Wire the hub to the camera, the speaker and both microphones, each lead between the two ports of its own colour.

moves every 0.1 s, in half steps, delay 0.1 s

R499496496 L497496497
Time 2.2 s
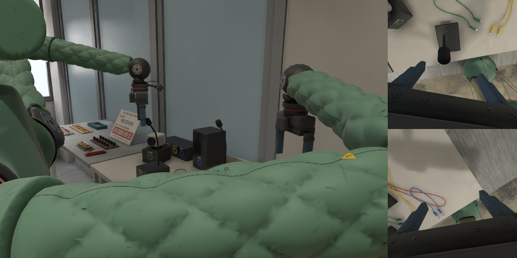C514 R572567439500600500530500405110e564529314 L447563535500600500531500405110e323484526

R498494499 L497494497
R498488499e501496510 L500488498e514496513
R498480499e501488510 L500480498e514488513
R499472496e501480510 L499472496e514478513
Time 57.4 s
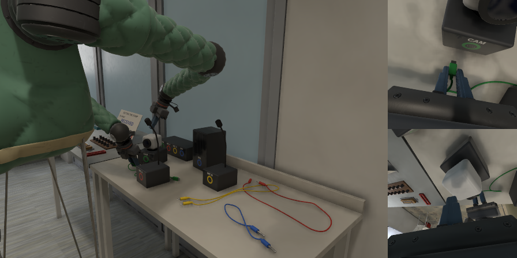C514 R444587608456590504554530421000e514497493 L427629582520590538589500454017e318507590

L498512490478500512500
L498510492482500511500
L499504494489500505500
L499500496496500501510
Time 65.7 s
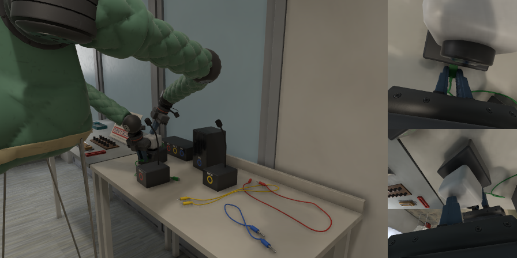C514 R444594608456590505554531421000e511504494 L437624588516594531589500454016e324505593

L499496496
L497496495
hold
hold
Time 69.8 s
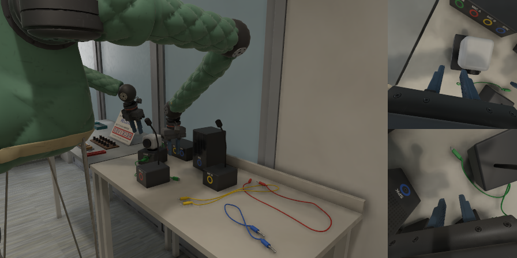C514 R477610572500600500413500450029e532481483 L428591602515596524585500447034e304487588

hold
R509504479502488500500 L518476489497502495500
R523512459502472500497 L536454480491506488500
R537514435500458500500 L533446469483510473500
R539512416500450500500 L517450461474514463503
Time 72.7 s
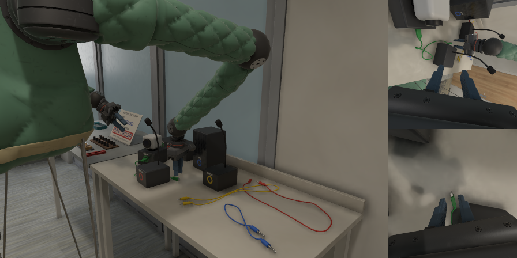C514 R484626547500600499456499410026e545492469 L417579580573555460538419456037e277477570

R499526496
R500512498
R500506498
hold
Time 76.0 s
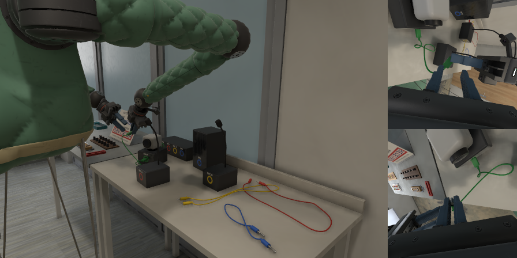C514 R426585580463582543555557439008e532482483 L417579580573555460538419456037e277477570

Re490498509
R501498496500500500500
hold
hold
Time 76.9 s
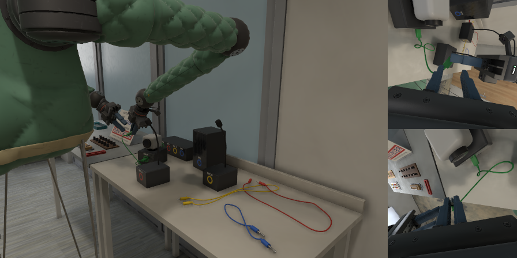C514 R426585580459582539555557439008e532480483 L417579580573555460538419456037e277477570

R499498496481480523500
R499498494480476526500
R499494494478476526500e491638473
R497494495481480523500
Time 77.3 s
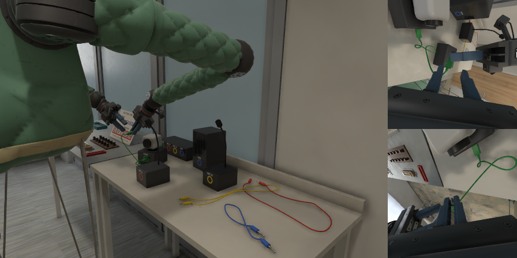C514 R426585580438577515555556439008e535504476 L417579580573555460538419456037e277477570

R499496494488486518500
R497496497492490510500
hold
R499496496
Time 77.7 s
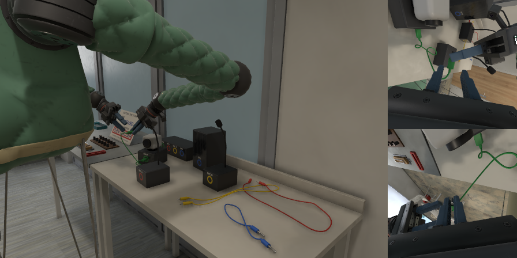C514 R426585580431572505555557439008e533513475 L417579580573555460538419456037e277477570

hold
hold
hold
L516512490498500500500
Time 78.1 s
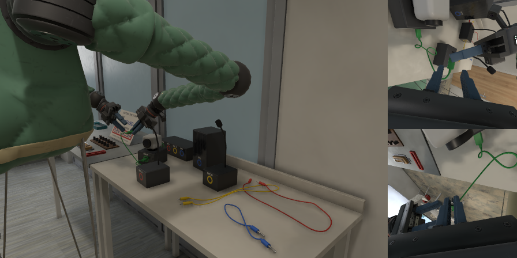C514 R426585580431572505555557439008e533513475 L417579580573555460538419456037e277477570

L529524482496500501500
L530526478
L523520478
L514510482
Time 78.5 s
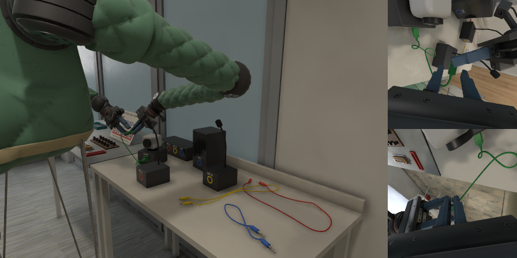C514 R426586580431572505555557439008e533513475 L422584577573555459538418458037e281480574

hold
L499496494
L499496496500500500463
hold
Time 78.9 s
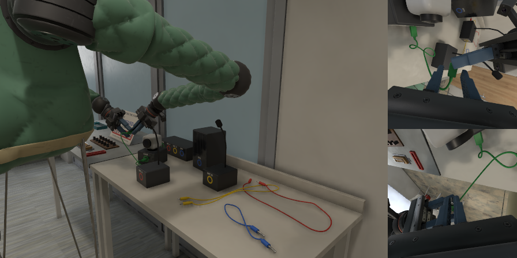C514 R426585580431572505555557439008e533513475 L424585575573555459538418458037e283481575

hold
hold
hold
hold
R499496496500500500518
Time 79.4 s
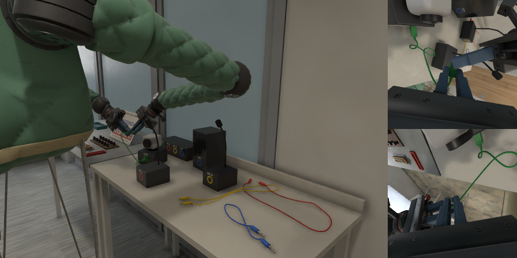C514 R426585580431572505555557439008e533513475 L424585576573555459538418458016e283481575

hold
hold
hold
R507490496
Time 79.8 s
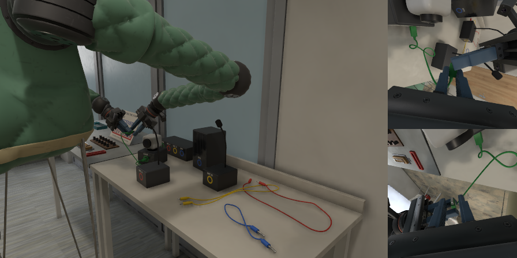C514 R426585580431572505555557439026e533513475 L424585575573555459538418458016e283481575

R521476495
R530466495
R528468495
R530482505501504498496 L493504512503500505500
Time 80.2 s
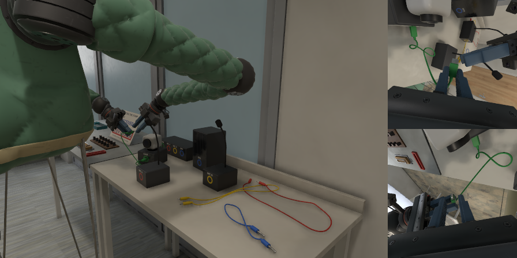C514 R430581580431572505555557439026e536511473 L424585575573555459538418458016e283481575

R540500527505512495500 L481516538511500512500
R556512550506520490489 L478526569521500517500
R575520570507528486500e488480518 L481534604532500527500
R586522577508532483494 L496532621535500532500
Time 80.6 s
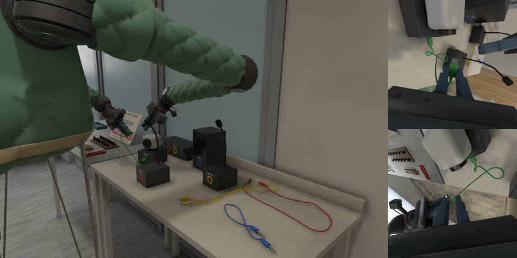C514 R443583590438576517550556433015e538506473 L420591590564569468548430447016e284481576

R589522581508534483500 L513526625537500534500e560516542
R589528581508534483492 L532522620539500533500e579520550
R589530583508534482500 L548518626542498535500e600520559
R584538580507534480500 L559518617537498534500
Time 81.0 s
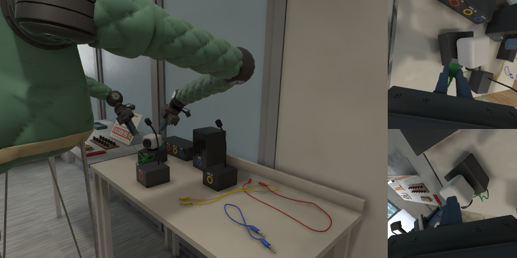C514 R460588606451581533540554426000e536503476 L424596614548587486560456433016e292483581

R584546578507536480500 L565520609535498532500
R578552573507536480500 L563528602534500529500
R574554564505534480500 L555536593529500526500e625526547
R563548552504530483500 L542538578524500521500
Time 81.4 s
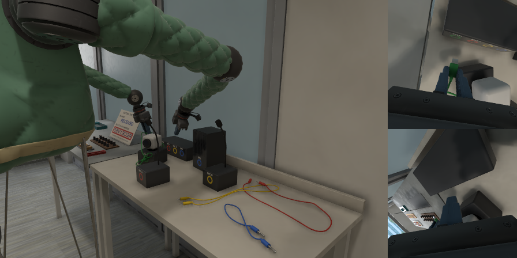C514 R478599623473585546528553420000e527501484 L436603638527596508567487427016e314488592

R546534536502522485500 L530532552516500513500
R527516518502514491500 L515520525507500504500
R507502502503506495500 L506504507
hold
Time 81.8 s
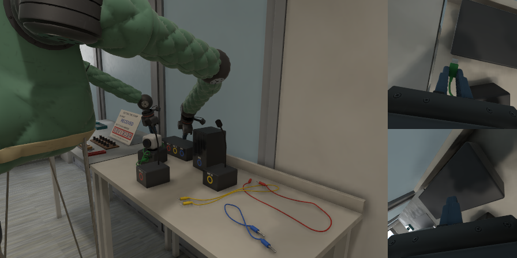C514 R487607631487586550520552417000e517503490 L442610649519597517567499426016e328491597

hold
hold
R499510496 L511520485502500500500
R499522496 L518542475504500499500
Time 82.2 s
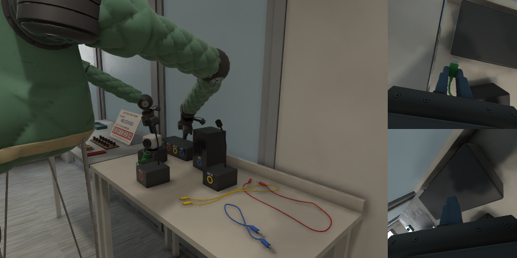C514 R487607631488585551521552417000e517502490 L442610649520596517567499426016e329491597

R497524497 L522550472503500497500
R499516496500502500500 L518546475503500497500
R497510495 L512540482e540526504
R499504494500500500500 L506530492e543522506
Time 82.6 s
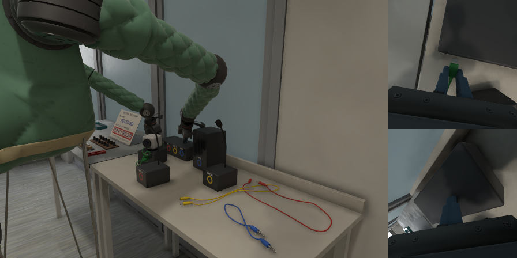C514 R487613631488586550520552417000e515507490 L447621644521596519567500426016e334496598

R499500494 L501516498502498500500
R501502496
R499506496
R499510496
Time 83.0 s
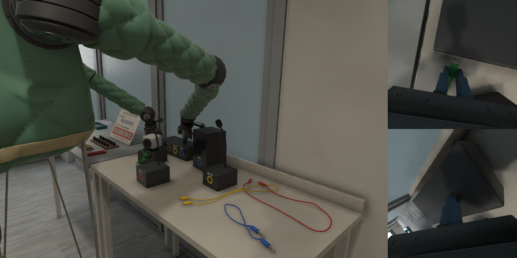C514 R486613631487585551520552417000e514508490 L447625643521596521568501427016e337498598

R499516494
R498520492
R500522492
hold
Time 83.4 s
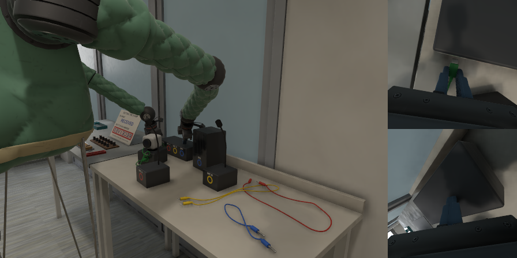C514 R486613631487585552520553418000e514509490 L447625643521596520568500427016e337498598

hold
hold
hold
L500496500
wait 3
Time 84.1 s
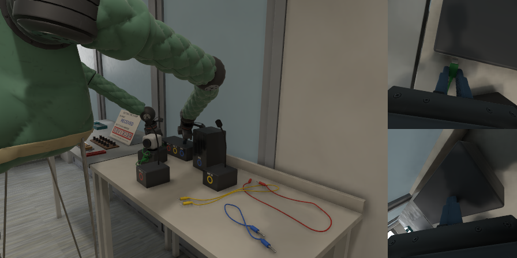C514 R486613631487585552521553418000e514509490 L447625644521596520568500427016e338499598

L501494498
L503494497500502498500
L503494497
hold
L502496500
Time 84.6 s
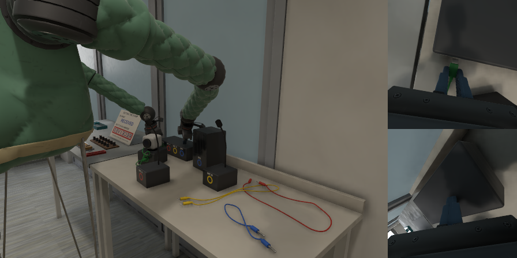C514 R486613631487585552521553418000e514509490 L448625644522595520567500426016e337498598

L505496503
L507496502
L507496502
L507496504
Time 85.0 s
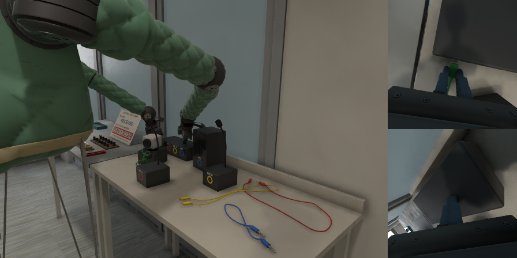C514 R486613631487585552521553418000e514509490 L448624644522596520568500426016e338499598

L510496508
L513496509
L515496509
L515496511
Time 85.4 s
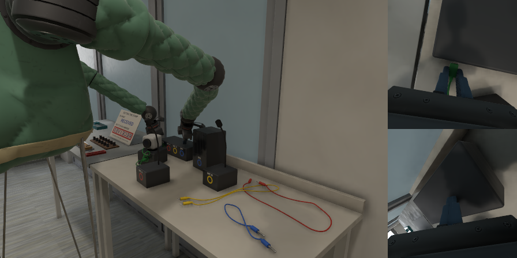C514 R486613631487585552521553418000e514509490 L449624645521596519567500426016e339499599

R499522494 L518496512
L518496512
hold
hold
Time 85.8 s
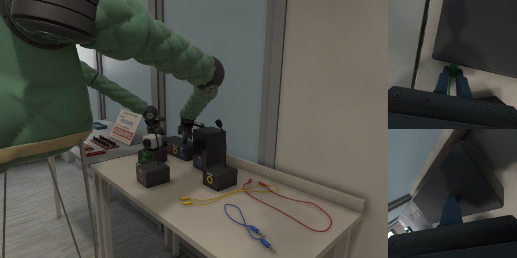C514 R487613631487585552520553418000e514509490 L450624646521596519568500426016e341499599

hold
L504496499
L500496494
L499496494
hold
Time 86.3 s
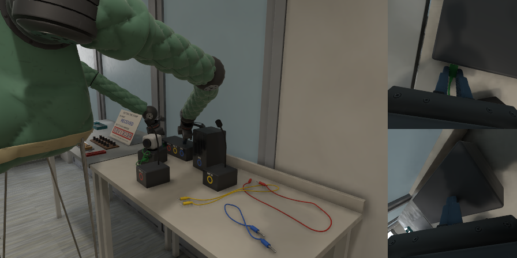C514 R487613631487585551520553418000e514509490 L450625646522595520568500426016e340499599

L500496494
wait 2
L501496496
L503496495500500500518
hold
R499522494
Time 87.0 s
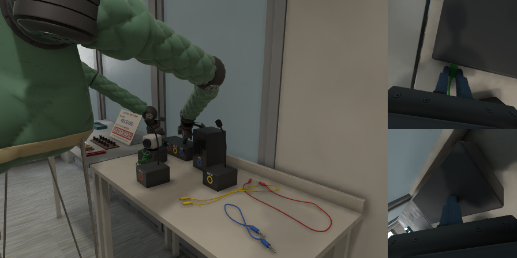C514 R487613631487585551520553418000e514509490 L450625646522595520568500427017e340499599

hold
R499518494
R499498494
R499472494498502499500 L500492498
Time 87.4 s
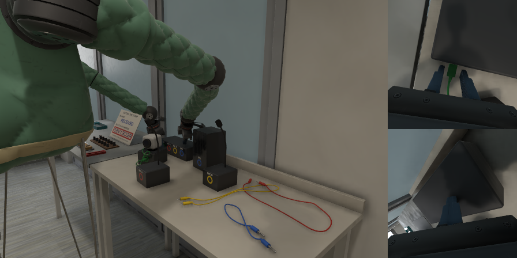C514 R487613631487585551520553418000e514509490 L450625646522595520568500426034e340499599

R494450483495516497500 L497468497
R490438468495532495510e503440514 L496442493500500500497e499480502
R486448452495542495507e505464505 L504420499
R490466443493548496500e507504494 L518410512
